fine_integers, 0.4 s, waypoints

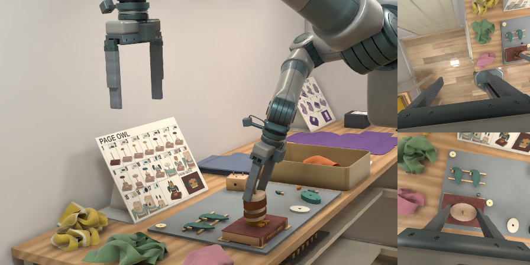R 509 -68 136, 33 1 -94, 3 -100 0, 79. L 518 430 483, 0 0 -100, 0 -100 0, 128. Base. Camera -331 1461 680, 55 -81 -20, -83 -55 -3
50903,-6831,13594,-30921,-531,-5264,7857,51847,43027,48289,31398,1,-15,12800,0,0,0

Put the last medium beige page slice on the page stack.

50958,-6874,13619,-30961,-409,-5161,9357,51887,42975,48310,31408,-3,-4,12800,-3,5,2
